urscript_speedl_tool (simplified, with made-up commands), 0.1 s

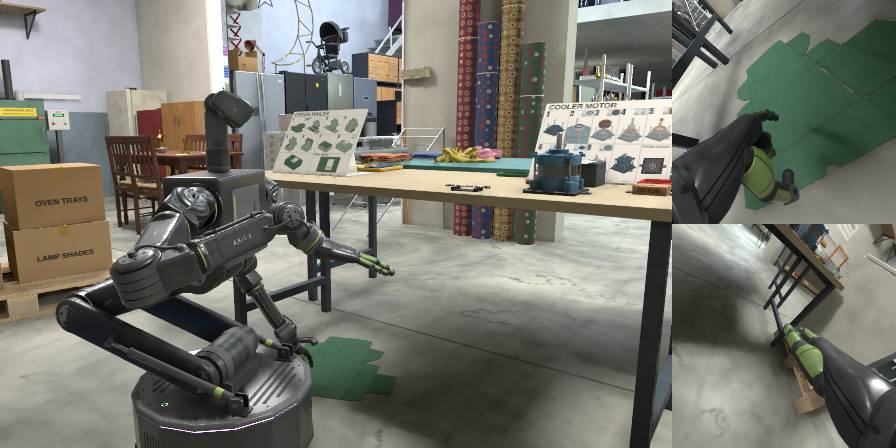R 19 351 1097, 17 98 6, 93 -18 32, 30, tips 56 104 74, 26 143 97, 4 153 102, -18 145 97, -40 123 85. L -143 913 1828, 0 100 -7, -33 -7 -94, 53, tips 16 -17 107, 24 -125 113, 6 -44 75, -10 -40 66, -21 -39 60. Base. Camera 968, 0 18 98, 100 1 0

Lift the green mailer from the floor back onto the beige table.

right: speedl(in_tool([0.000, 0.000, 0.000, 0.00, 0.00, 0.00]), a=5)
right: rq_move(176)
right: set_thumb([0.000, 0.000, 0.000])
right: set_index([0.000, 0.000, 0.000])
right: set_middle([0.000, 0.000, 0.000])
right: set_ring([0.000, 0.000, 0.000])
right: set_little([0.000, 0.000, 0.000])
left: speedl(in_tool([0.002, 0.022, 0.032, 0.03, 0.00, -0.01]), a=5)
left: rq_move(109)
left: set_thumb([0.000, 0.000, 0.000])
left: set_index([0.005, -0.016, -0.009])
left: set_middle([0.000, 0.000, 0.000])
left: set_ring([0.000, 0.000, 0.000])
left: set_little([0.000, 0.000, 0.000])
set_base([0.000, 0.000, 0.00])
